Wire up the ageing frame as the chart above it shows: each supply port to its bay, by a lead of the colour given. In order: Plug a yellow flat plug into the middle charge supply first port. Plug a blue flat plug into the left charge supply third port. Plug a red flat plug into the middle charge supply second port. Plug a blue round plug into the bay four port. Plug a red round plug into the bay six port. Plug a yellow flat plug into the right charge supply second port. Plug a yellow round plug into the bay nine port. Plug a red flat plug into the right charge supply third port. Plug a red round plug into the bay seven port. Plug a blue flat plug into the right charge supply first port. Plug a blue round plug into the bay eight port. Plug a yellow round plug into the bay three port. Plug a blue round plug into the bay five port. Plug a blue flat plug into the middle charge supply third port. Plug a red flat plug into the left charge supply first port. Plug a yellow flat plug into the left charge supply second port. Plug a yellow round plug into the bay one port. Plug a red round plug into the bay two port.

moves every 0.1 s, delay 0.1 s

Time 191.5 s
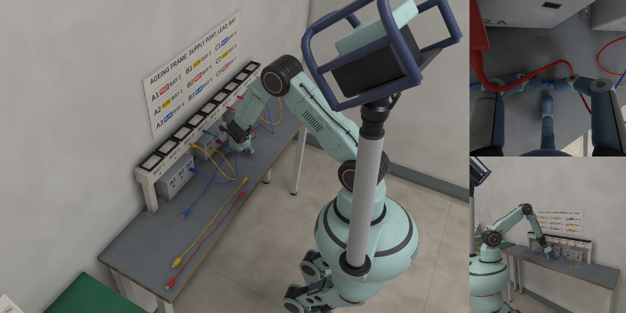C544 R505798571503585553589473537020t500482632i516509633m484509632e533667508

R506502497
R511502495
R515502493
R517502491
R518502491
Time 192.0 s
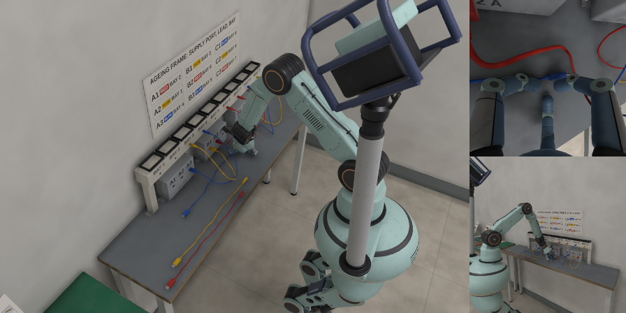C544 R510798568503585553589474537021t500481633i516509633m484509632e535665508

R518502491
R516502492
R513501493
R509498496
R504494498
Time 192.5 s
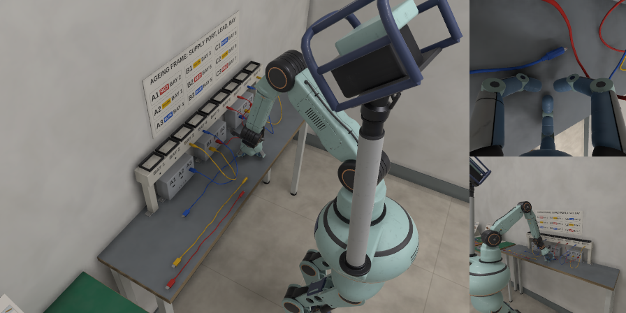C544 R517798564503585553589473537020t500482633i516509633m484509632e537662508

R499488498500498500500
R496484496500495500500
R495483496500496500500
R494485496500498500500
R496491498
